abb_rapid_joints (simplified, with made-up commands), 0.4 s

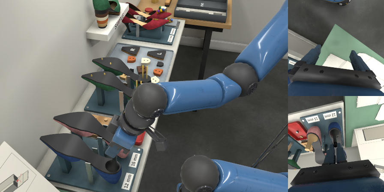R joints -26 43 68 -19 -93 44, 694 1 152, 40 -16 -90, 38 92 0, 10. L joints -4 18 96 0 -114 4, 528 184 53, 0 0 -100, 0 100 0, 94. Torso joints 622. Camera 690 477 761, -12 -74 -66, -99 15 1
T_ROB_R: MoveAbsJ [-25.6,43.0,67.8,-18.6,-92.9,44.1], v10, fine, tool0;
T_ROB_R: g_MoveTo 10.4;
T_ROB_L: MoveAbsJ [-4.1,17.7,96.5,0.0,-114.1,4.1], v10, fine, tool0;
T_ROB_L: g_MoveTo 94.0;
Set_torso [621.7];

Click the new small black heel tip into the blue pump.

T_ROB_R: MoveAbsJ [-25.4,42.9,65.2,-18.3,-90.7,44.7], v30, fine, tool0;
T_ROB_R: g_MoveTo 0.0;
T_ROB_L: MoveAbsJ [-4.0,18.0,95.9,0.0,-114.0,4.0], v10, fine, tool0;
